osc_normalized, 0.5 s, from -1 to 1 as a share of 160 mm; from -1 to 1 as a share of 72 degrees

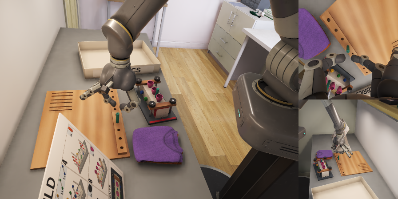R 539 50 98, 0 -1 -100, 99 -16 0, 14, tips 0 -20 158, 30 125 157, 0 18 160, -30 124 157. Camera 367 574 588, 10 -77 -62, -96 -23 14

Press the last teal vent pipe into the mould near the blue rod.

[0.004, 0.007, -0.043, 0.004, -0.001, -0.003, 0.81, 0.000, 0.000, 0.000, 0.000, 0.000, 0.000, 0.000, 0.000, 0.000, 0.000, 0.000, 0.000]
